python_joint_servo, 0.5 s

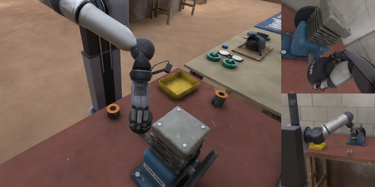R joints 122 42 40 79 81 61 -96, 616 -313 139, 0 0 -100, 70 -72 0, 71, tips 12 -2 104, 19 81 105, 3 82 105, -10 79 102. Torso joints 768. Camera 841 -561 532, -52 54 -66, 69 72 5
arm.servo_j([2.133, 0.727, 0.703, 1.377, 1.407, 1.068, -1.676])
arm.gripper.move(0.071)
arm.move_thumb(0.012, -0.002, 0.104)
arm.move_index(0.019, 0.081, 0.105)
arm.move_middle(0.003, 0.082, 0.105)
arm.move_ring(-0.010, 0.079, 0.102)
torso.move(0.768)

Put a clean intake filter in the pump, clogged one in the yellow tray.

arm.servo_j([2.159, 0.529, 0.609, 1.359, 1.264, 1.359, -1.226])
arm.gripper.move(0.081)
arm.move_thumb(0.012, -0.010, 0.103)
arm.move_index(0.018, 0.089, 0.104)
arm.move_middle(0.003, 0.089, 0.105)
arm.move_ring(-0.010, 0.090, 0.102)
